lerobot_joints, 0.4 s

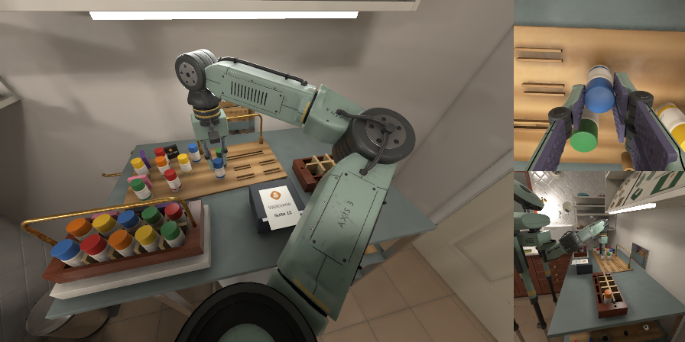R joints 51 112 -72 106 116 -100 49, 659 54 83, 0 0 -100, -20 98 0, 28. Torso joints 617. Base. Head -8 43. Camera 237 -11 419, 72 -10 -68, -13 -99 0
{"j1.pos": 51.2, "j2.pos": 112.3, "j3.pos": -71.9, "j4.pos": 105.7, "j5.pos": 116.4, "j6.pos": -100.1, "j7.pos": 49.1, "grip.pos": 23, "t1.pos": 617.4, "forward.pos": 0.0, "left.pos": 0.0, "turn_left.pos": 0.0, "pan.pos": -7.7, "tilt.pos": 43.1}

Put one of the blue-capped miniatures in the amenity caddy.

{"j1.pos": 52.8, "j2.pos": 113.4, "j3.pos": -70.5, "j4.pos": 104.2, "j5.pos": 117.7, "j6.pos": -101.7, "j7.pos": 46.9, "grip.pos": 20, "t1.pos": 618.3, "forward.pos": 0.0, "left.pos": -0.1, "turn_left.pos": 0.0, "pan.pos": -7.7, "tilt.pos": 43.1}
